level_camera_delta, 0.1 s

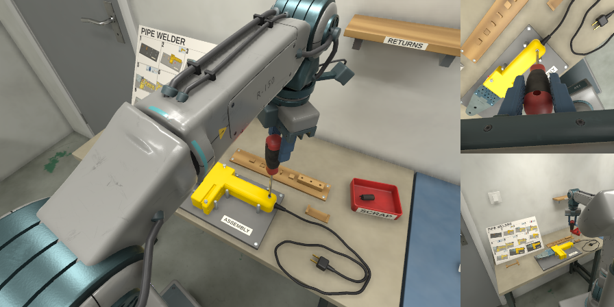R 83 348 327, -1 100 0, 35 0 -94, 31. Camera 567, -2 74 67, 100 3 0

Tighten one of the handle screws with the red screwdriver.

R500502499500557500491
